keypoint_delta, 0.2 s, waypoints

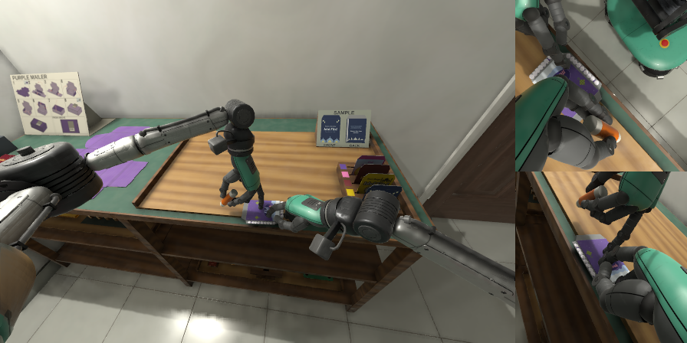R 44 426 247, -26 97 3, -58 -18 79, 0, tips 33 78 95, 28 105 122, 5 40 64, -10 37 59, -22 38 55. L -104 377 317, -64 77 -1, -72 -59 35, 12, tips 16 -32 124, 21 -59 127, 4 -58 126, -22 -134 107, -20 -37 55. Base. Head 18 29. Camera 1205, -5 67 74, 100 7 0

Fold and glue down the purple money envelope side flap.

R479500471512502528515499530t500501500i500504499m500499501r500500500l500500500 L502508500502500495484487503t501489497i499508497m500505498r497497497l500501501 B500500500
